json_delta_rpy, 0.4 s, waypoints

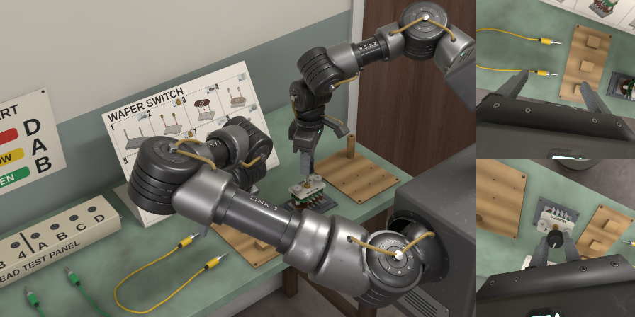R 548 3 135, 2 1 -100, -56 83 -1, 28. L 520 272 130, 41 1 -91, 3 -100 0, 100. Base. Camera -419 842 1120, 67 -44 -60, -58 -81 -6

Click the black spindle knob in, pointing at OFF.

{"right": {"position": {"x": -0.4, "y": 0.1, "z": -35.2}, "rotation": {"roll": 0.1, "pitch": 0.2, "yaw": 0.0}, "grip": 0.00}, "base": {"forward": -0.1, "left": 0.0, "turn_left": 0.0}}
